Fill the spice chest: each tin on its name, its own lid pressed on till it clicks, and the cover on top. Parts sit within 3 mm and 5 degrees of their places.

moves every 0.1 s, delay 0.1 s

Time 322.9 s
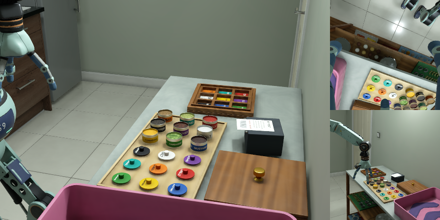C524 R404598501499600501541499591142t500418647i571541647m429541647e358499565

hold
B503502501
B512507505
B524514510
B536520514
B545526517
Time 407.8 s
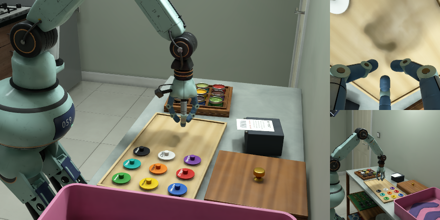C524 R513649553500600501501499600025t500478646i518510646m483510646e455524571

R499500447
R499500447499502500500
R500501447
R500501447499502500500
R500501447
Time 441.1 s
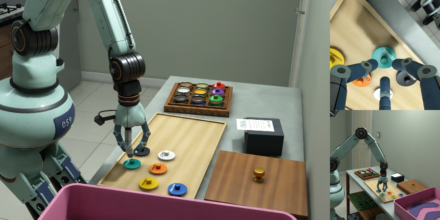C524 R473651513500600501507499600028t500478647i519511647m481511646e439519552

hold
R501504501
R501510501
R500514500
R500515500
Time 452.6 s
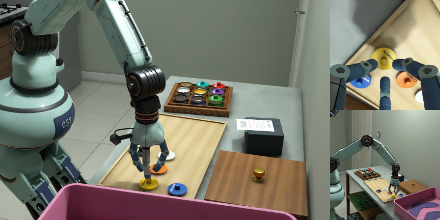C524 R486653488500600500506500600028t500478646i519511646m481511646e445533539

R500512499
R500509500t500504500i496498500m504497500
R500506501
R500504500t500504500i496498500m504497500
Rt500504500i496497500m504498500
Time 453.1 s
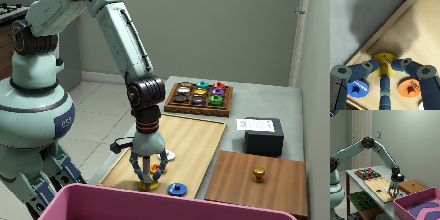C524 R486659488500600500506500600023t500481646i517510646m484509647e446536537

Rt500504500i496497500m504498500
Rt500504500i496497500m504498500
Rt500505500i496498500m505497500
Rt500501500i499500500m501499500
Rt500505497i493496496m507496496
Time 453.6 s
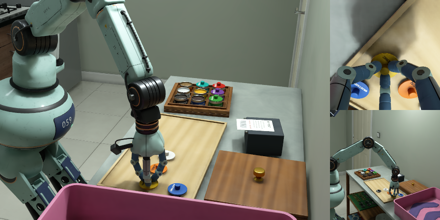C524 R486660488500600500506500600013t500485647i512507647m488507648e446537537

R500500501t500510494i487493492m513492491
R500496501t500513493i484491490m517490489
R500489501t500512494m516491490
R501481504
R503475510
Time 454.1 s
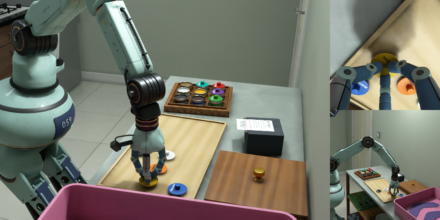C524 R486656488500600500506500600010t500487646i511506646m489507646e446535538

R507474522m515491490
R511476535
R515485545
R517494550501499500500
R517498552501498500500
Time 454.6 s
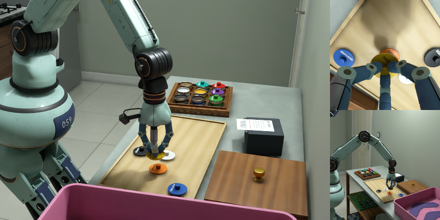C524 R492646505500600499506501600010t500487646i511506646m489507646e444525549

R517498553
R517499553501498500500
R516499553
R517499552501499500500
R517499553500498500500
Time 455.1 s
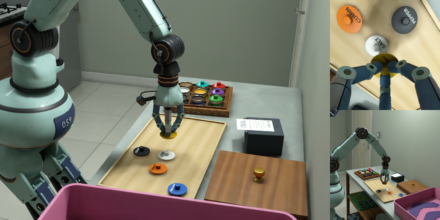C524 R501645534500600500503500600010t500487646i511506646m489507646e448520562

R516499553
R516498553501499500500
R517498552501499500500
R517499553501498500500
R516499553501498500500
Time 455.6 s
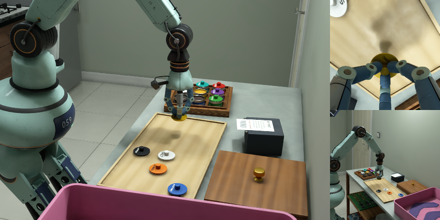C524 R511644562500600499500501600010t500487646i511506646m489507646e451519575

R517499553m514490491
R517499552501499500500
R516499553501498500500
R517498553
R517498552501499499500
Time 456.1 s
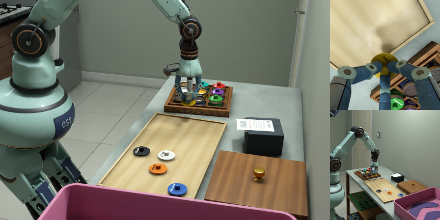C524 R520643591499600499497501600010t500486646i511506646m489506646e456521588

R516499553501498500500
R516499553501498500500
R516499552
R516499550
R514500544
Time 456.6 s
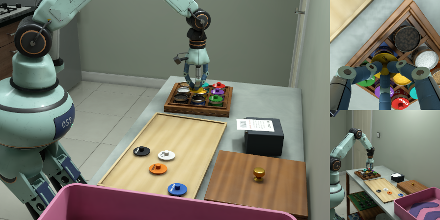C524 R529643619500600500495500600010t500486646i511506646m489506646e461527601

R511502536
R508504525
R505505515
R502503507
R500501502
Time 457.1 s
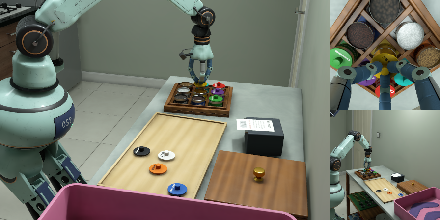C524 R534644634500600500495500600010t500486646i511506646m489506646e465534609

R500500500
hold
R500501500500499500500
R500505499
R500509499
R501512500
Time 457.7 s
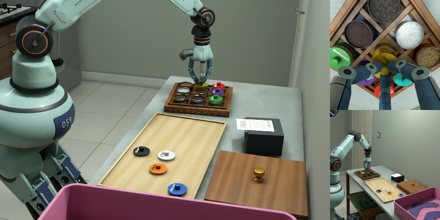C524 R534645634500600500494500600010t500486646i511506646m489506646e465535610

R501512500
R500510500
R500508500
R500507500
R500506500
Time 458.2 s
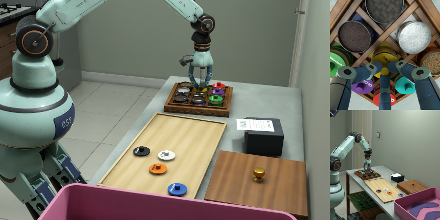C524 R534651634500600500494500600010t500486646i511506646m489506646e467538610

R500507500
R500509500
hold
Rm515491490
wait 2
R499503499
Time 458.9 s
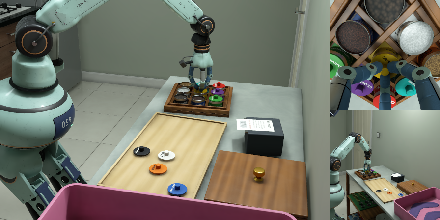C524 R534652634500600500494500600010t500487646i511506646m489507646e468538610

R499499499t500508496i489493494m512493494
R499499499t500503499i496498498m504497498
Rt500499500i501500500m499500500
Rt500497500i503502500m497501500
Rt500495500i504502500m496502500
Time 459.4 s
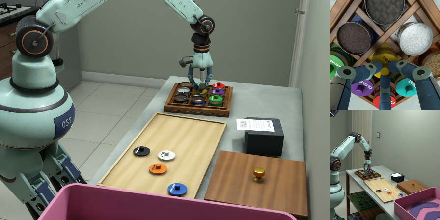C524 R534652633500600500494500600013t500485646i513507646m488507646e467538610

Rt500493500i506504500m494504500
R500499500t500495500m495503500
hold
hold
hold
hold
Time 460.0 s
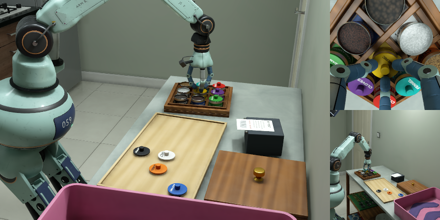C524 R534651633500600500494500600027t500478646i519511646m482511646e467538610

R500495499
R499490496
R497487486
R496487476
R494490465
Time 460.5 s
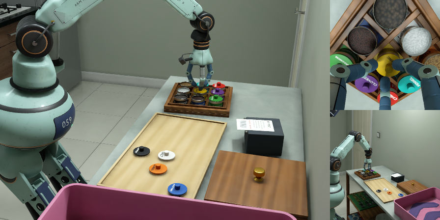C524 R533647629500600500494500600027t500478646i519511646m481511646e466535608

R493495455500501500500
R492499449
R491500447499501500500
R491501447499502500500
R491502448
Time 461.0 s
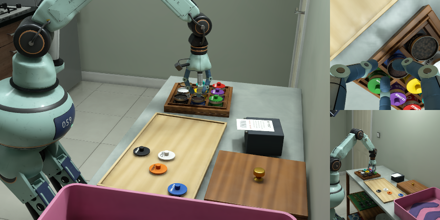C524 R528645604500600500496500600027t500478646i519511646m481511646e462528596

R491501448
R491501448500501501500
R491501447499502500500
R491501448499502500500
R490501448
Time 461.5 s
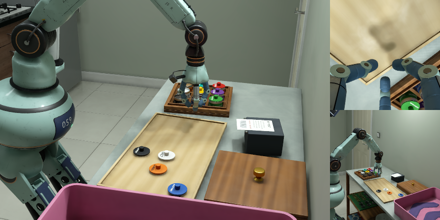C524 R523646576500600500498500600027t500478646i519511646m481511646e459525583

R491501448499501500500
R491501447499502500500
R491502448
R491502448500502500500
R491501447
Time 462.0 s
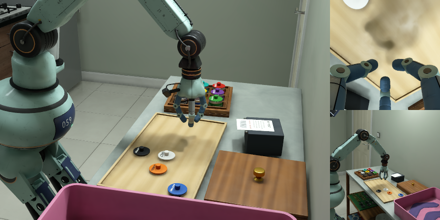C524 R518647547500600501501499600027t500478646i519511646m481511646e457526570

R491501448499501500500
R491501448499501501500
R491501448499502500500
R490501448499502500500
R490501447
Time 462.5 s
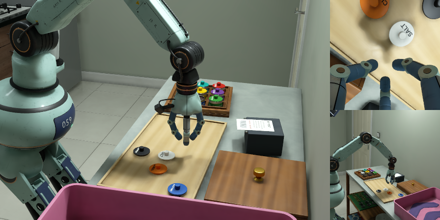C524 R513647519500600501504499600027t500478646i519511646m481511646e455530557

R491501447499501500500
R491501448499502500500
R491502449
R492504455
R493505464
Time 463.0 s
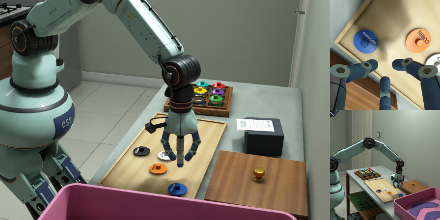C524 R508648491500600500506500600027t500478646i519511646m481511646e453539543

R495507475
R497509484
R500506492
hold
hold
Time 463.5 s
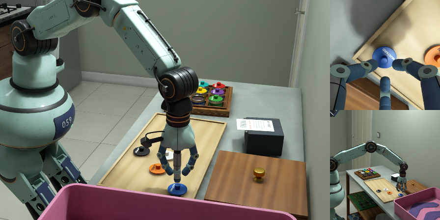C524 R506651481500600500506500600027t500478646i519511646m481511646e453546536

hold
R500505500
R499510500
R499514500
R500515500
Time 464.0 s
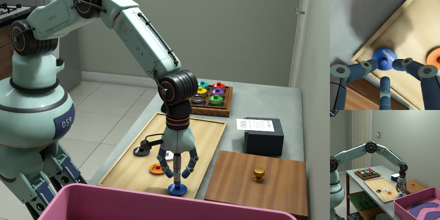C524 R506654481500600500506500600027t500478646i519511646m481511646e453547535

R501513500
R500509500t500504500i497498500m503498500
R500506501
R500504501i497498500m504498500
R500502500t500504500i496498500m504498500
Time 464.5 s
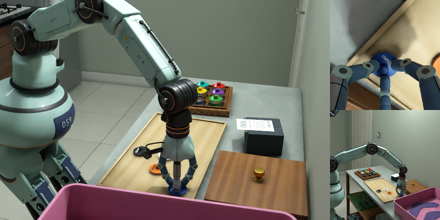C524 R506659481500600500506500600022t500482646i517510646m484510646e454550534

Ri496498500m504498500
Rt500504500i496498500m504498500
Rt500504500i496498500m504497500
Rt500499500i496497500m500499500
Rt500502499i497498498m503497498
R500499500t500507496i491495494m510494494
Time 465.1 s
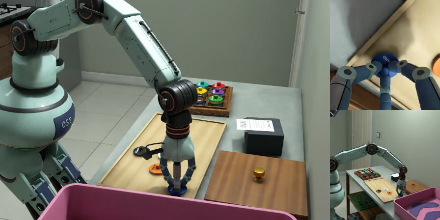C524 R506660481500600500506500600013t500485647i512507647m488508647e454551534

R500496500t500510495i490494493m513494493
R500490501t500509496i491495495m512494494
R500482505m511494494
R502475510
R504473522
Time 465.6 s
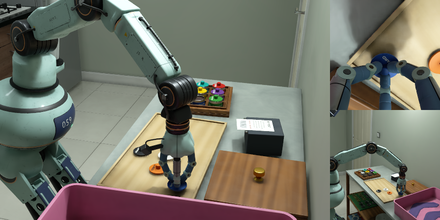C524 R506655482500600500506500600010t500486646i511506646m489507646e453548536

R506477534
R508485544501499500500
R509493551501498500500i490495495
R509497554
R509498554500498501500t500509496i489494494m512492493
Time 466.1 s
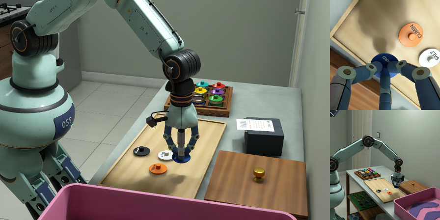C524 R509645501500600500505500600010t500486646i511506646m489507646e453534547

R509499553t500508496i490494495m510493494
R510499553501499500500
R509499553501498500500
R509499553501498500500t500509496i489494494m512493493
R509498553
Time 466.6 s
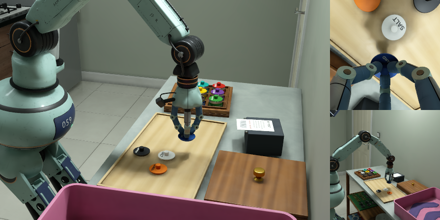C524 R514645530500600499502501600010t500486646i511506646m489507646e455527562

R509498553501499500500t500508496i491495494m510493494
R509498553501498500500
R509499553501498500500i491495495
R509499554501498500500
R509499553t500509496i490494495m511493494
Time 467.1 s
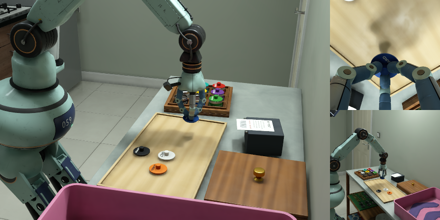C524 R520644559500600500499500600010t500486646i511506645m489507646e456524575

R509498552500498500500
R509498553
R509498553501499500500
R509499553501498500500
R509499553
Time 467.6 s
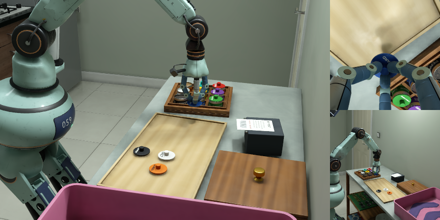C524 R525643588500600499496501600010t500486646i511506646m489507646e458524588

R509499551501499500500
R508500544i489494494m512492493
R506502536
R504504525t500510495i488493493m513492492
R503505516
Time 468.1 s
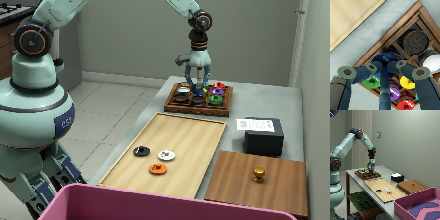C524 R529643613500600499494501600010t500486646i511506646m489507646e461528599

hold
R500500502
hold
R500500500
R501501500
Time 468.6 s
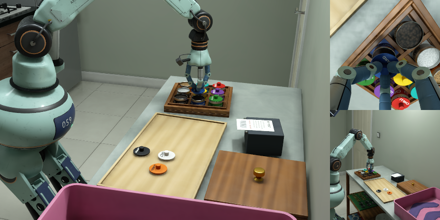C524 R530644617500600500494500600010t500487646i511506646m489507646e462529601

R501505499
R501509499
R501512499
R500512500
R500510500
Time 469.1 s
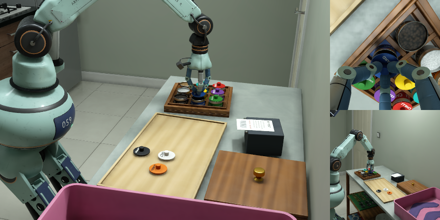C524 R531648617500600500494500600010t500487646i511506646m489507646e464531601

R500508500
R500507500
R500507500
R500507500t500508496i491495495m510493494
R500509500t500509495i489494494m511492493
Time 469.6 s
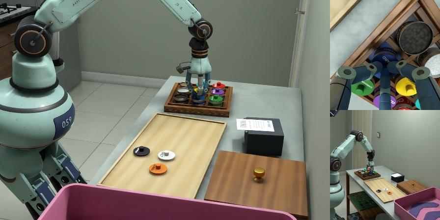C524 R531652617500600500494500600010t500487646i511506645m489507646e465533602

Rt500510495i488493493m513491492
R500508500t500511495i485492492m515491491
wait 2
R499503500
R499500499t500508496i489494494m511493494
R499499499t500503499i496498498m504497498
Rt500499500i501500500m499500500
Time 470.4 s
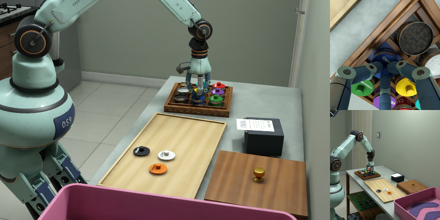C524 R530652617500600500494500600010t500487645i511507645m489507646e465533602

Rt500497500i503501500m498501500
Rt500495500i504502500m496502500
Rt500493500i506503500m494503500
Rt500495501
Ri503502501
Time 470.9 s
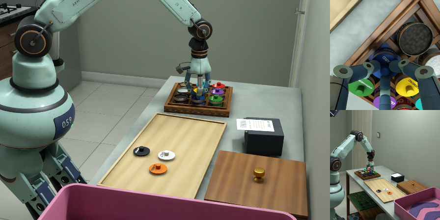C524 R530652617500600500494500600020t500481646i515509646m485509646e465533601

hold
hold
R500499500t500499500i501501500
R500495499
R499490496
R496487488
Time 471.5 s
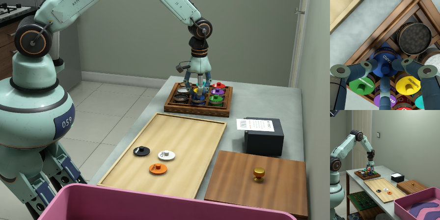C524 R530650616500600500494500600028t500478646i519511646m481511646e465532601

R492487478
R489490466
R486495458500501500500
R485499453500502500500
R484501451
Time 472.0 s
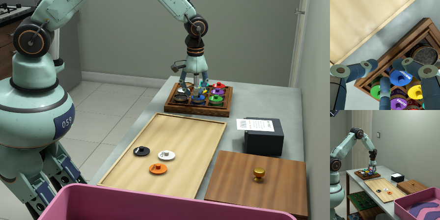C524 R524645600500600500495500600028t500478646i519511646m481511646e460525594

R484501451499502500500
R483502450499502500500
R484502450499502500500
R484502451499502501500
R484501451500502501500
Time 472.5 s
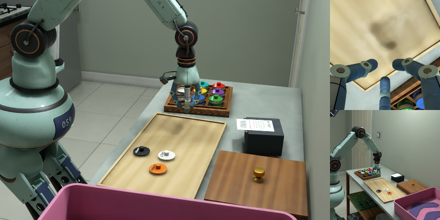C524 R516646573501600500499500600028t500478646i519511646m481511646e455521582

R483501451500502500500
R484501451499502500500
R484502450
R484502451499502500500
R484501451
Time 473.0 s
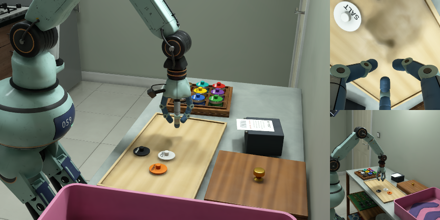C524 R506647547500600501502499600028t500478646i519511646m481511646e451520570

R484501451499502500500
R484502451499502501500
R484502451499502501500
R484502452500502500500
R485503457
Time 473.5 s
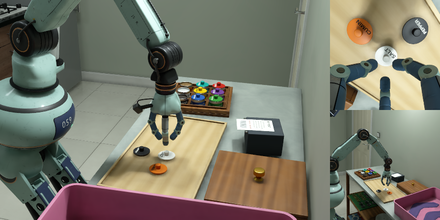C524 R498648521500600500506500600028t500478646i519511646m481511646e448523558

R488505466
R492508476
R496509485
R498506493
R500501498499500500500
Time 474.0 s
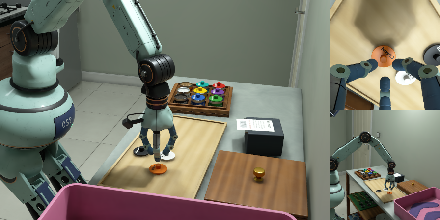C524 R493651506500600501506499600028t500478646i519511646m481511646e447527549

hold
R500500501
R500501501
R500505500
R500510500
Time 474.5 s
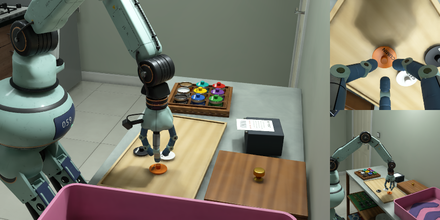C524 R493651506500600500506500600028t500478646i519511646m481511646e447527549

R500514500
R500515501
R500513501
R500510500t500505500i496498500m503498500
R500506500
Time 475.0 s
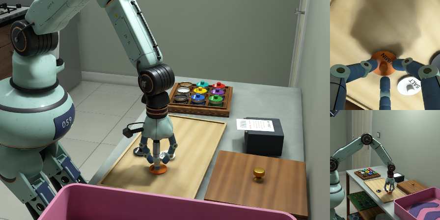C524 R493658507500600500506500600028t500478646i519511646m481511646e449531547

R500503500t500505500i496498500m503498500
Rt500505500i496497500m504498500
Rt500505500i496497500
Rt500505500i496497500m504498500
Rt500505500i496498500m504498500
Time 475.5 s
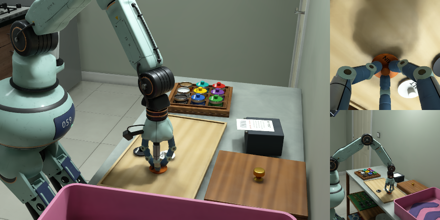C524 R493660507500600500506500600014t500486647i513508647m486508646e450532546

Rt500502499i497499499m502498499
Rt500506496i491495495m508495495
R500500500t500511494i485491491m514492491
R500496500t500512493i484491490m516491490
R500490501
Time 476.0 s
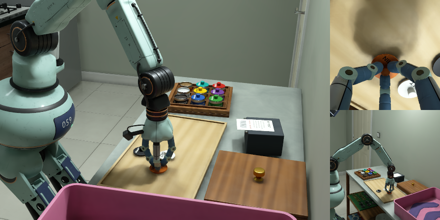C524 R493659507500600500506500600010t500488646i511506646m488507646e450532546

R501482504
R502475510
R504474522
R506477535
R508485545500499500500
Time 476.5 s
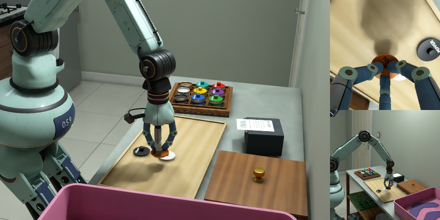C524 R494648513501600500506500600010t500488646i511506646m488507646e447525552

R509493551500498500500
R510498553501498501500
R510499554
R510499554501499500500
R510498554501498500500
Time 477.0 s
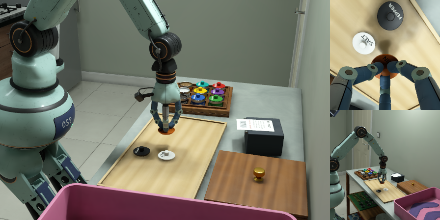C524 R499645541500600499504501600010t500488646i511506646m488507646e447518566

R510498554
R510499553501499500500
R509499553501499500500
R510499553501498500500
R510499553
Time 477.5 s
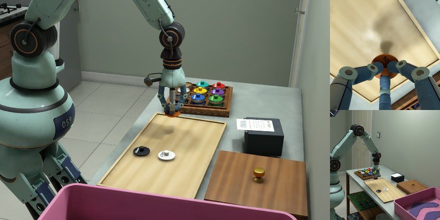C524 R505644570500600499501501600010t500488646i511506646m488507646e448516578

R510499553501498500500
R509498554
R509499554501499500500
R509499553501498500500
R510498553
